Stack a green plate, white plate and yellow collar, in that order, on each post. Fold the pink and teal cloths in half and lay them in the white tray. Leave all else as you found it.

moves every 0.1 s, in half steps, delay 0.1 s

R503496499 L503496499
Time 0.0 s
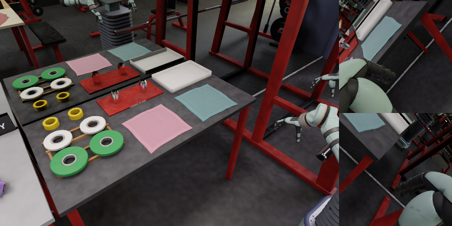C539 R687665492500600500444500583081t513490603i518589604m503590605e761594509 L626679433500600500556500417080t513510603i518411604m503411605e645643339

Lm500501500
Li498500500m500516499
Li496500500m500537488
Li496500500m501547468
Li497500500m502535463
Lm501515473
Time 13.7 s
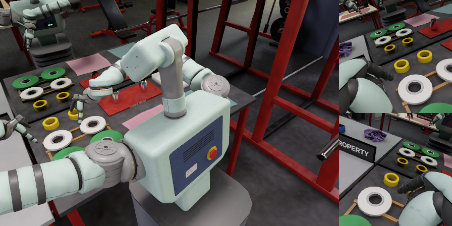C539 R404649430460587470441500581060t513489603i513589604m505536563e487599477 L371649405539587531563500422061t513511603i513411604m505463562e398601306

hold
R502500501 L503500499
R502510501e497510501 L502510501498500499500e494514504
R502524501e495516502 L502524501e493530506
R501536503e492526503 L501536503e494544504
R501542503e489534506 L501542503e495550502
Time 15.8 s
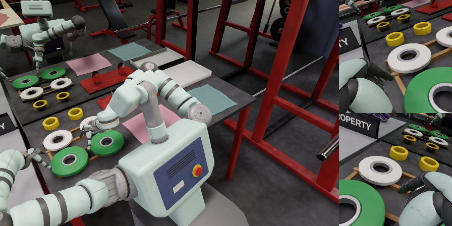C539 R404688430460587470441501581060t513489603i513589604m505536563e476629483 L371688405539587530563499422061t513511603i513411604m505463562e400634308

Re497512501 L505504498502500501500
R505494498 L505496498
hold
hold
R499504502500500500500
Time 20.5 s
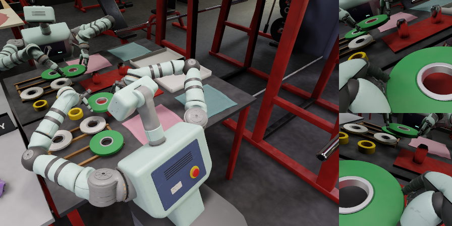C539 R422682511458587474449501586055t505494604i509587604m505536558e528641513 L395682494541587527556499417055t504505604i509412603m506463557e375669393

R522488592502500501500 L540488606503506499500
R519488583 L538490596
R512490558501498503500 L533492571504506501500
R505490532 L526492542
R497490507 L521492519
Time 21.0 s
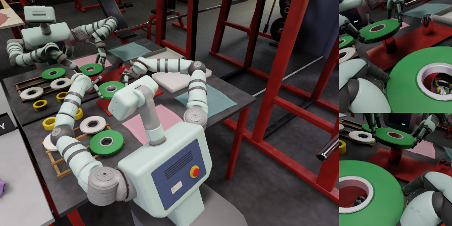C539 R430681537457587475451501587055t505494604i509587604m505536558e534645514 L402681520542587525554499416055t505506604i509412603m506463557e392666417

R494490493
R492492488502498501500
R492492488
hold
hold
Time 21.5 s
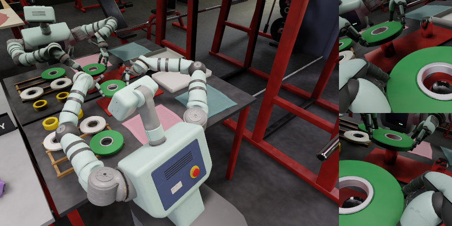C539 R430681540457587476452501588055t505494604i509587604m505536558e535645514 L403681523541587526554500416055t505506604i509412603m506463557e395665419

R493492484 L515492495
R493496480 L514496491
R493508480 L514508491
R492522482 L514520492
R492534486 L514534497
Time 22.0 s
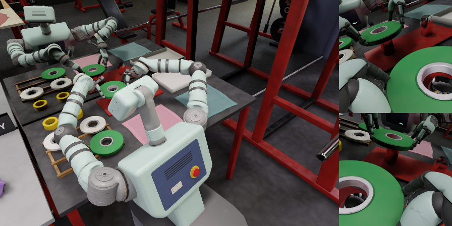C539 R430683538457587476452500588055t505494604i509587604m505536558e535646514 L403684522541587526554500416055t505506604i509412603m506463557e394667418

R492548486e487516506 L513544499
R491568490e484522509 L514560501
R492570493e484524509 L512562502
R496552494t503505501i501495501m500500499 L509546499t504495502i504508503
R499540491t501505501i500496501 L508540495498502499500t502495501i503509503m500500499
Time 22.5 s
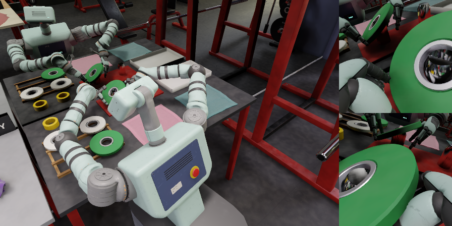C539 R430698537457587475450500587043t512500606i513577606m505536558e534650515 L404697522542587527553500415049t511501605i510414605m506463557e392675417

R501522496t500505500i500495500m500501498 L508524497t501495500
Rt500491498i500507498m500500501 L508508497t501495500i502508502
Rt500494498i500504498m500500506 Lt501496500i502507502m500500499
R501496496t500496498i500502499 L501496496500500500500t501495500i502508502m500500498
Ri500496500 Lt500495500i501509502
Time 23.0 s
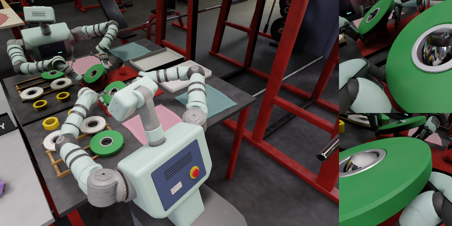C539 R429702537457587475450500587046t513498605i513578605m505536560e534652516 L404702521542587526554500416039t513493606i511421607m506463556e392678417

Rt500503500i500495500 L505496498t500495500i501508501m500500498
Rt500504500 Li501507501
Rt500504500i500496500 Lt500497499m500499499
Rt500503500i500495500 Lm500499499
Rt500503500 Li501504500
